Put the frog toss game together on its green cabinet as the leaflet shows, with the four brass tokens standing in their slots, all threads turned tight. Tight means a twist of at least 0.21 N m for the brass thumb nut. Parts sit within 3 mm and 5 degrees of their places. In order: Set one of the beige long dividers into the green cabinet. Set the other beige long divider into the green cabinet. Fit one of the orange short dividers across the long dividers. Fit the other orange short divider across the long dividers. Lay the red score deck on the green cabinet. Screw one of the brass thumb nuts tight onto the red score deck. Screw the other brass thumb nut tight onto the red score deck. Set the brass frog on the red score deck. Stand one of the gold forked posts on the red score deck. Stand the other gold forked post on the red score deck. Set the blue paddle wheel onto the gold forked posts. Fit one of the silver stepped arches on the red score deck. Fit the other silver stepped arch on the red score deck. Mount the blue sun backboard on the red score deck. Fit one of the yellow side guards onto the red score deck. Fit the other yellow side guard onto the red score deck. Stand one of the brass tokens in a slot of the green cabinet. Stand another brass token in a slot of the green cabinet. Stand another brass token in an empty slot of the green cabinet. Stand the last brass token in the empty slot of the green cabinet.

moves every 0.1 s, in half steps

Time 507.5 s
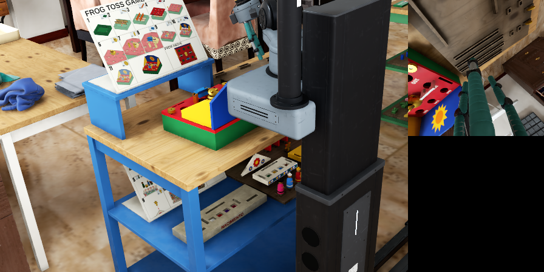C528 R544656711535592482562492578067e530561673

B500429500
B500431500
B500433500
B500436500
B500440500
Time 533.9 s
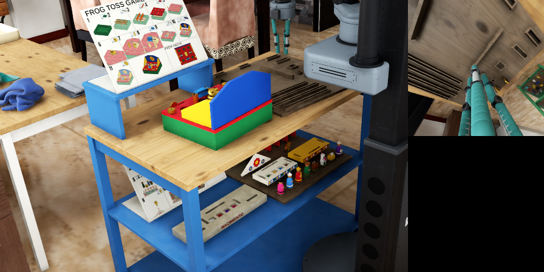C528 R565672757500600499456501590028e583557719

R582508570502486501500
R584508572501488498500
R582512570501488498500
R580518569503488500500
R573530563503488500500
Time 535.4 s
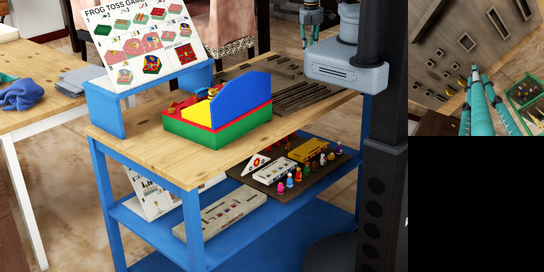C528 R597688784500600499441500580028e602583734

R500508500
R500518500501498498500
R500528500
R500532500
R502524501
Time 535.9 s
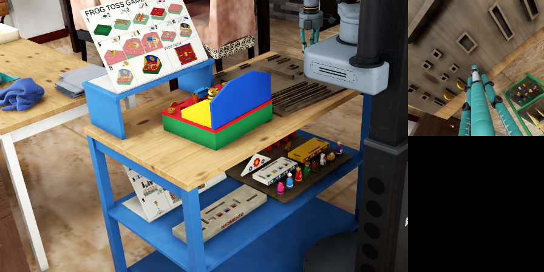C528 R597693784500600500440501580028e602587735

R500514500
R499506502
hold
hold
R500500500500500500472
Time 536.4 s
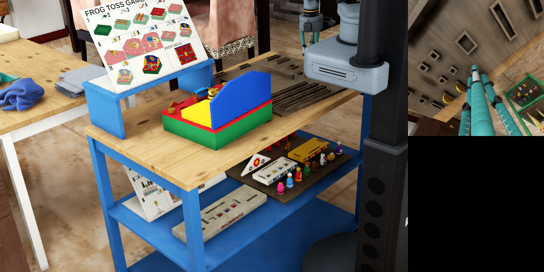C528 R597695784500600500440500580028e602588735

hold
hold
hold
hold
hold
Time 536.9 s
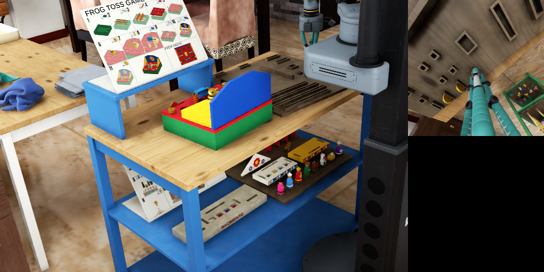C528 R597695784500600500440500580010e602588735

hold
hold
hold
hold
R498472496
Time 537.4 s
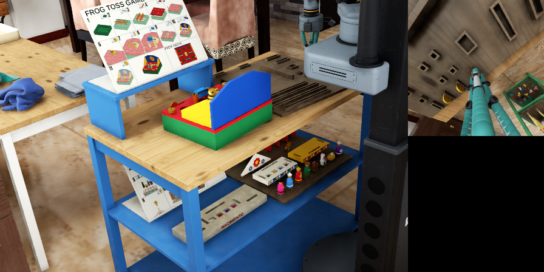C528 R597694784500600500440501580010e602588735

R492444491
R474432472
R454440448498498499500
R435456433498496499500
R429472426497496500500e461442466
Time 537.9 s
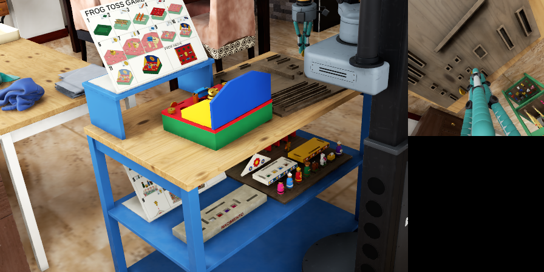C528 R586680772501600501438500579010e597569729

R427484424e462456465
R430486424497498500500
R429488423497496500500
R426488423
R426488423497496500500
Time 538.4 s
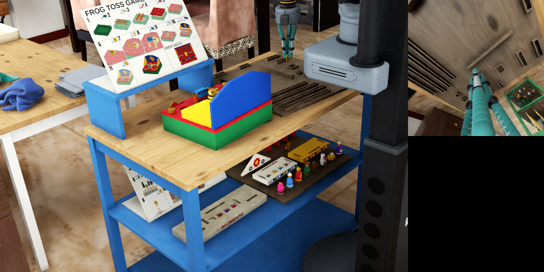C528 R566676752501600500436500577010e584558719

R427486424
R427486424499496502500
R427488424499496502500
R427488424498496499500
R427486424498496499500
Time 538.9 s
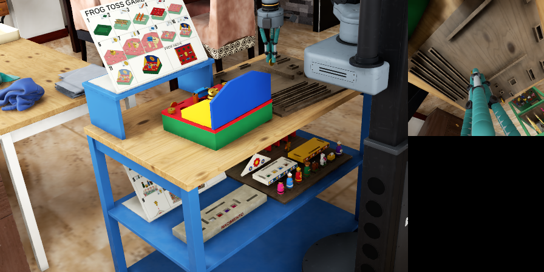C528 R547672732501600500434500575009e570551707

R425486427
R422488428499496502500
R420488431
R419486435499496502500
R415486440
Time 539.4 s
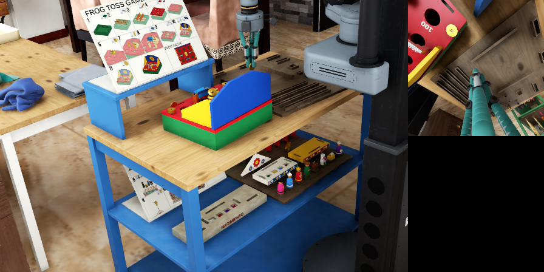C528 R525669713500600500431500573009e556548694

R411488445500496500500
R408488452498496499500
R404488460499496502500
R401494467499496502500
R403502471
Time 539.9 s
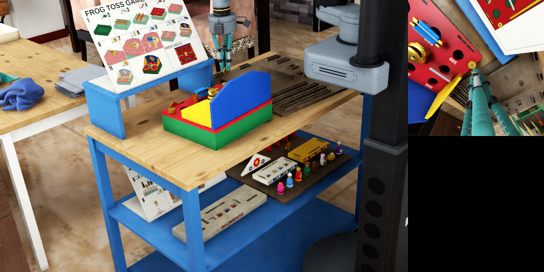C528 R500666702501600499429501570009e540551685

R416520477502498501500
R434540483502498501500
R462548490500498503500
R486544499
R499526502
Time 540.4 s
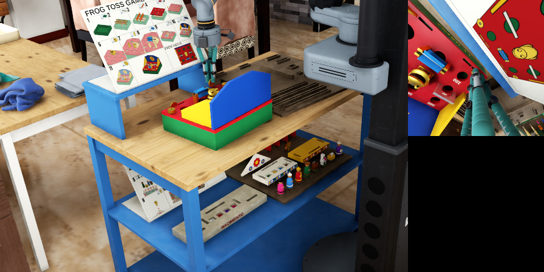C528 R488676699501600499428501569009e528562683

hold
hold
hold
hold
hold
hold
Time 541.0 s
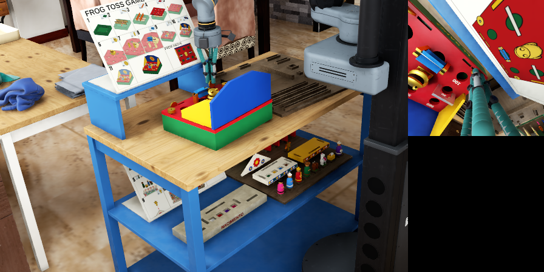C528 R488677699500600500428500569009e528562683

R500502503501498498500
R499506504
R498508503
R497508500
R498510499
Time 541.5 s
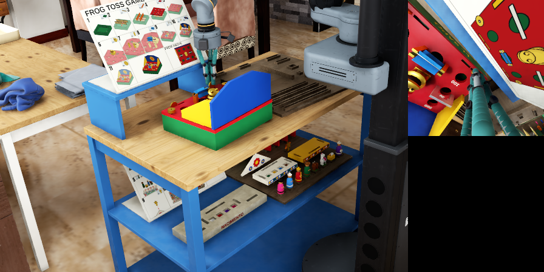C528 R488678700501600500427501569009e527563683

R501514498
R500518500
R500518500
R500510500
hold
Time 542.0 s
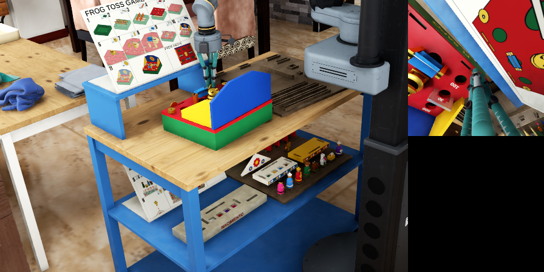C528 R488681700501600500427500569009e526565684

hold
R500508500498500499512
hold
hold
hold
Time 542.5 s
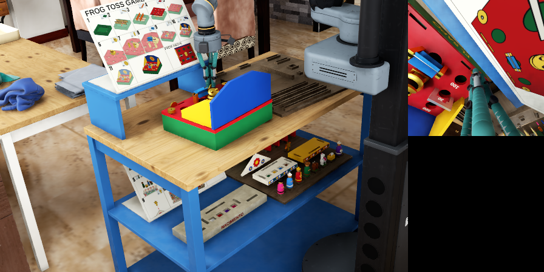C528 R488681700501600500427501569009e526566684

hold
hold
hold
hold
R502484501
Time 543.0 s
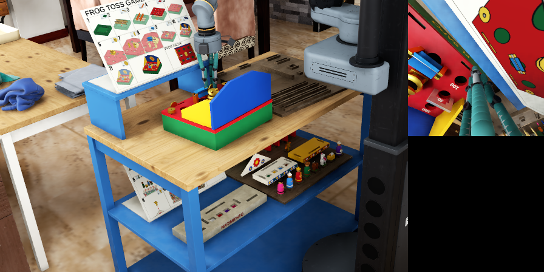C528 R488682699501600500427501569022e526566684

R502458501
R517440511
R544438525500502500500
R569456542500504500500
R581480552500504500500
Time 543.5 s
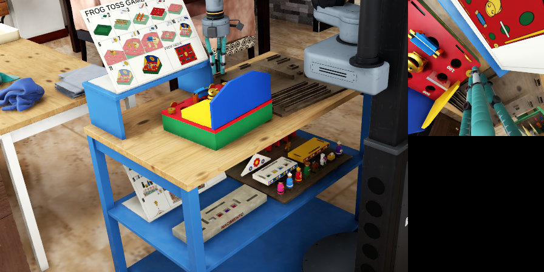C528 R498669706500600500428500570022e535555686

R587496554498504499506
R589504555
R589506555501504498500
R589506555501504498500
R589504555500504500500
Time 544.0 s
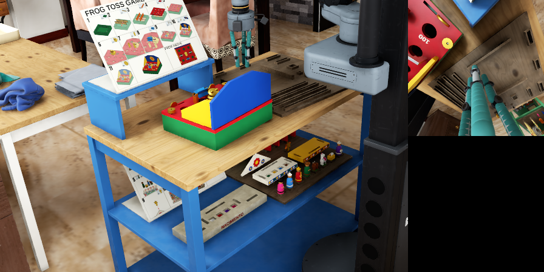C528 R522669721500600500431500572028e551551696

R589506555500504500500
R589506555
R587506554498504499500
R587506554
R589506555501504498500
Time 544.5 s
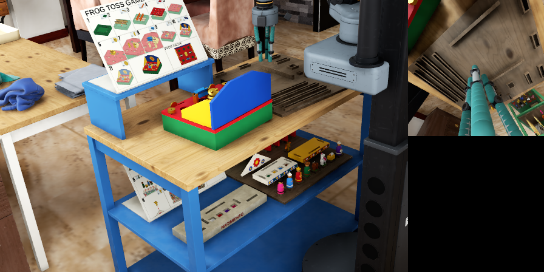C528 R546671735500600499433501574028e567550706

R590506554501504498500
R590504554501504498500
R589504555500504500500
R588506557500504500500
R589506555500504500500
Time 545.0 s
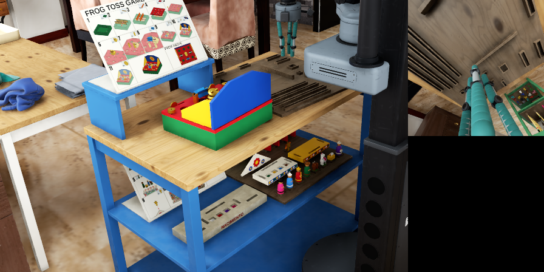C528 R570672750500600499436501577028e584552715

R589506555501504498500
R589504555503504500500
R587506554503504500500
R589508552500504500500
R587514554500504500500
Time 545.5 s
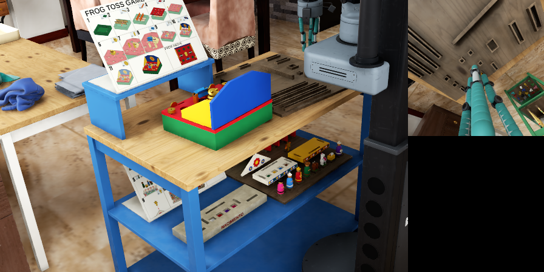C528 R594674764500600499439501579028e600558723

R578528549
R561544539501502498500
R540552527501502498500
R517550514
R505538504
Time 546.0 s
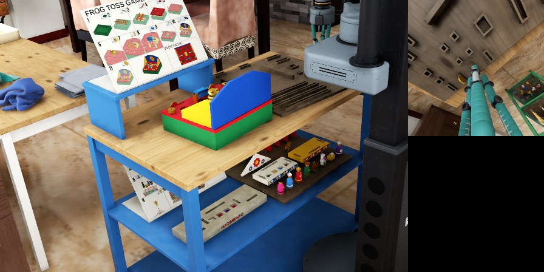C528 R606686772500600498440501580028e609570730

hold
hold
hold
hold
hold
R497510500
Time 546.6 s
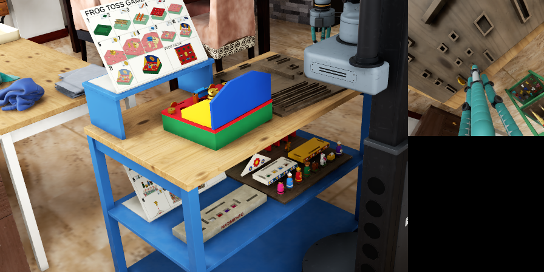C528 R606687772500600499440501580028e609571730

R496520499501502498500
R497530500
R500532500
R500524500
R500514500
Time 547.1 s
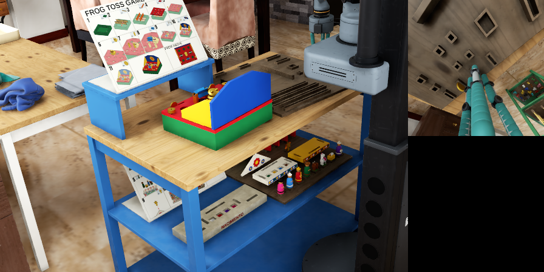C528 R605694772501600499440501580028e608576732

R500506500
hold
hold
R500500500500500500472
hold
R500500500
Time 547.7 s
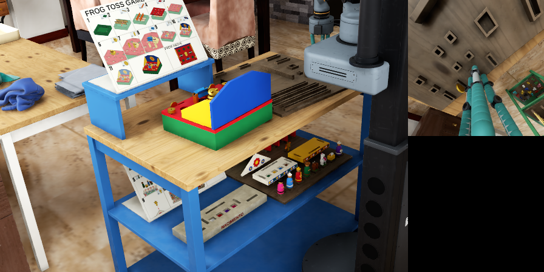C528 R605695772501600500440501580021e608577732

hold
hold
hold
hold
hold
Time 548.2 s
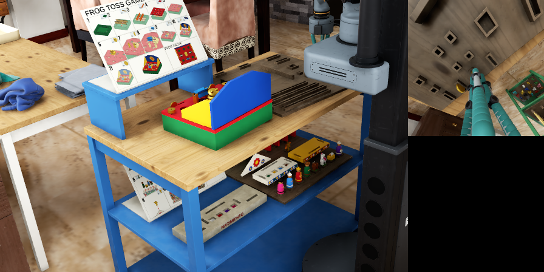C528 R605695772501600500440501580010e608577732

hold
hold
R497470498
R489442491
R466432473500498500500e486438469
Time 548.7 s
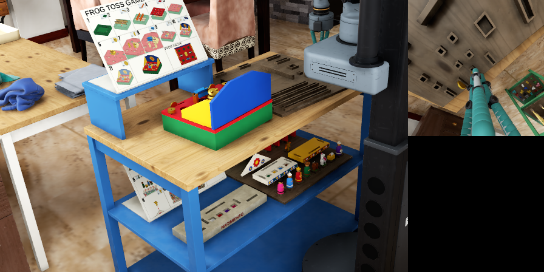C528 R604689771501600500441500580010e608571730

R442440451500496500500e470436464
R426458439
R417476434497496500500
R413486433
R414488432497496500500
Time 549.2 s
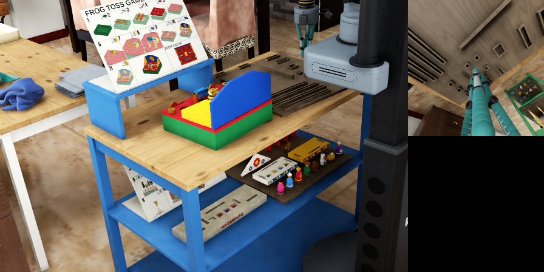C528 R585678756501600501438500578010e595557721

R414488432
R415486433499496502500
R413486433
R411488435497496500500
R412488438497496500500
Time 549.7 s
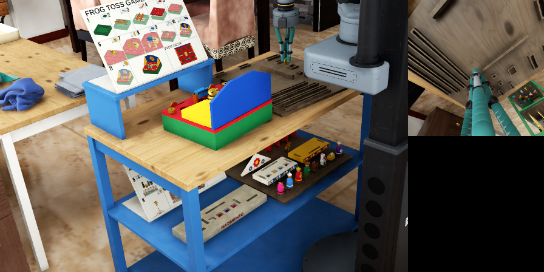C528 R562675738501600500436500577010e578551711

R410488439499496502500
R410488439500496500500
R408488439500496500500
R406488441
R407488444499496502500
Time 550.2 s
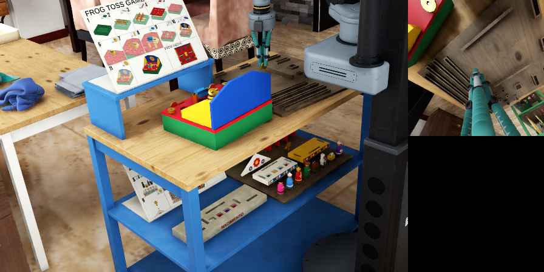C528 R537672722501600501433500574009e561548700

R407486447499496502500
R406486448499496502500
R403488448
R402488450500496500500
R403488451500496500500
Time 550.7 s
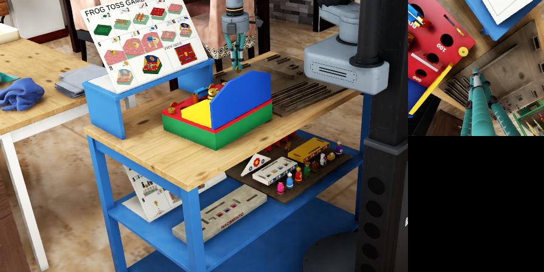C528 R512668708501600500431501572009e545549689

R403488451499496502500
R403492451
R408500452500498500500
R417520457502496501500
R432538466
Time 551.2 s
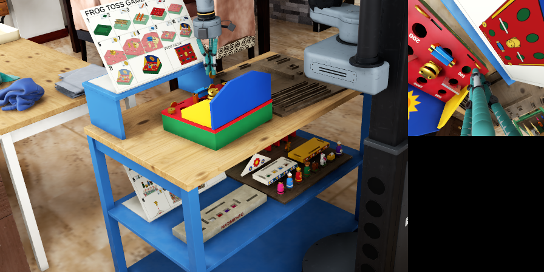C528 R487668695502600500429501570010e528557679

R461548482500498503500
R487546494
R499528502
hold
hold
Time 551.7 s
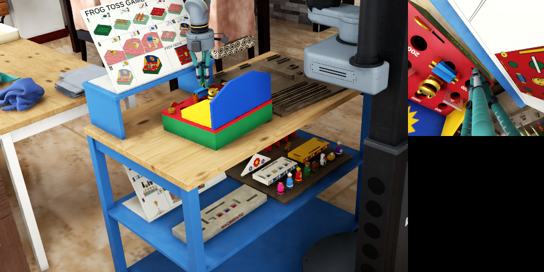C528 R481677693500600500428500569009e523563678

hold
hold
R500504503
R499510502
R500514500
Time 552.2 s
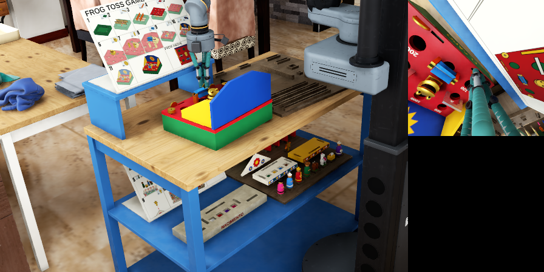C528 R481678693500600500428500569009e523564679

R500516500
R500518500
R500518500
R500510500
hold
hold
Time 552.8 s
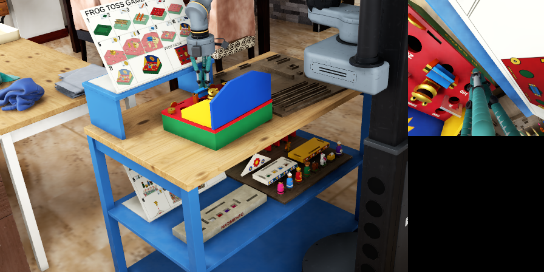C528 R481682693500600500428500569009e521567679

R500502500500500500512
hold
hold
hold
hold
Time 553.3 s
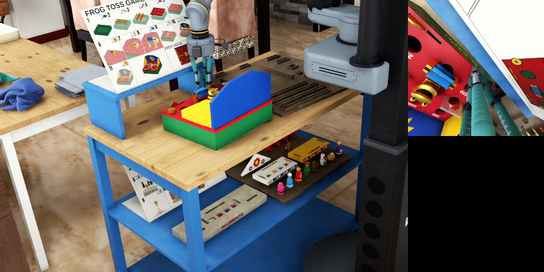C528 R481682693500600500428500569022e521567679

hold
R502484501
R502458501
R518440509
R545438523
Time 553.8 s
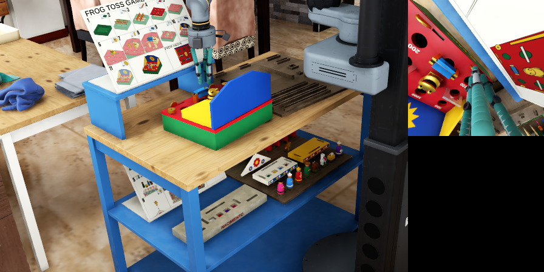C528 R484673694500600500428500569022e525561679

R571454536500502500500
R586478543500504500500
R592496545500504497506
R591502547500504497500
R591506547
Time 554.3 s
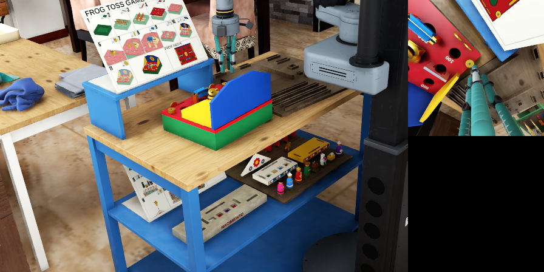C528 R507669706500600501430499571028e541551686

R594506546498502499500e564490538
R595506547498504499500
R594504549
R592504548500504500500
R591506547501504498500
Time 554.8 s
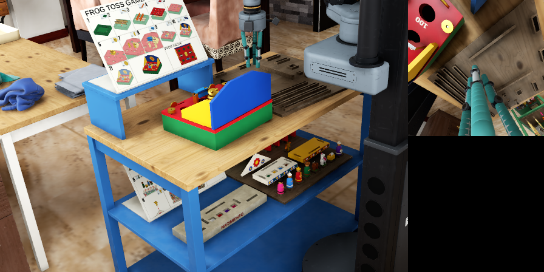C528 R532670718500600500432500573028e558548696

R594506546501504498500
R594504546498504499500
R594504546498504499500
R592506548
R592506548501504498500
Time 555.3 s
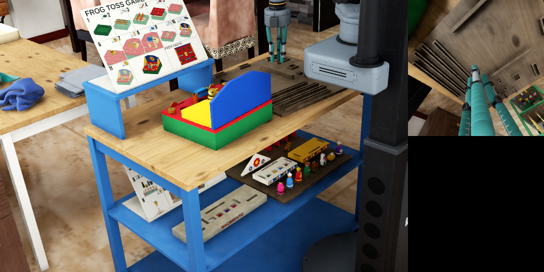C528 R557671731500600500434500575028e575547705

R592506548
R594504546500504500500
R594504546
R592504548501504498500
R592506548
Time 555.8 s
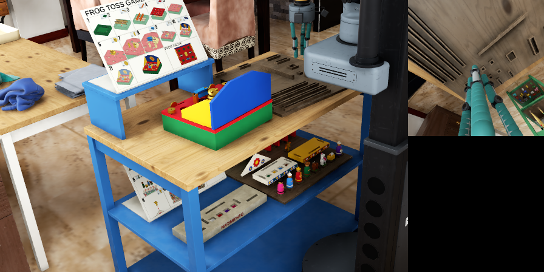C528 R582673744500600500437500578028e593549713

R594506546501504498500
R592504548
R592508548500502500500
R591514547500502500500
R582528542501504498500
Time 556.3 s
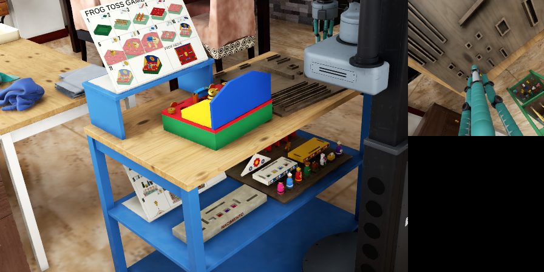C528 R607676756500600499439501579028e610554720

R565544534
R542552521501502498500
R520550511
R505536504
hold
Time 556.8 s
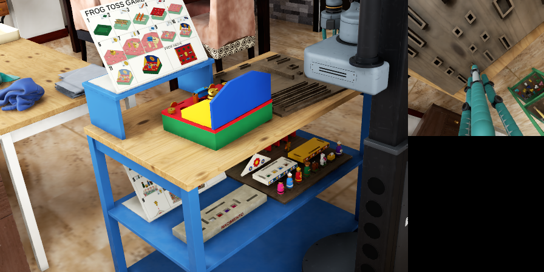C528 R615687760500600499440501580028e617565726

hold
hold
hold
hold
R498510499
R498520499
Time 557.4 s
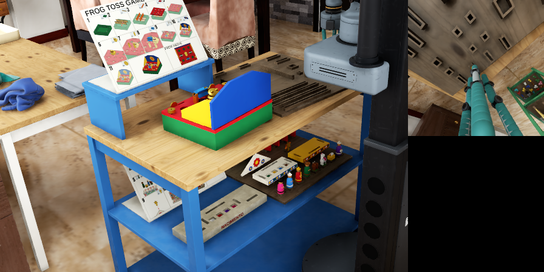C528 R615688760500600499440501580028e616565726

R500528500
R500532500
R500526500
R500514500
R500504500
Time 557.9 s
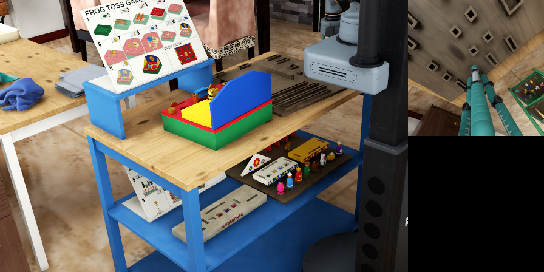C528 R614694760500600499440501580028e616570728

hold
hold
R500500500500500500472
hold
hold
hold
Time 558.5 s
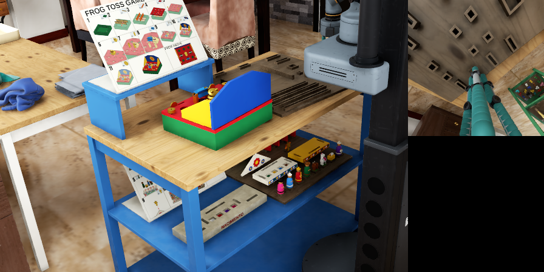C528 R614694759500600499440501580015e616570728

hold
hold
hold
hold
hold
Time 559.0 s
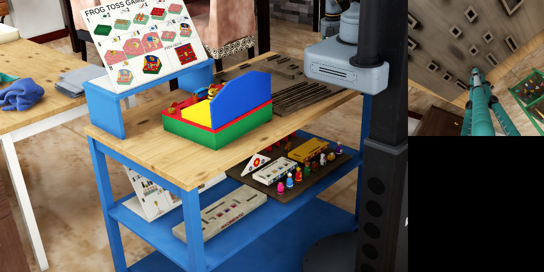C528 R614694759500600499440501580010e616570728

hold
R496472499
R489444494
R467434481500498500500
R442440464
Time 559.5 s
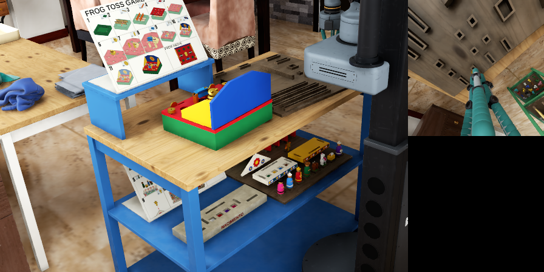C528 R611685758500600500440500580010e614562725

R421456455499498502500
R412474450497498500500
R410484449497498500500
R409486448
R409486448499496502500
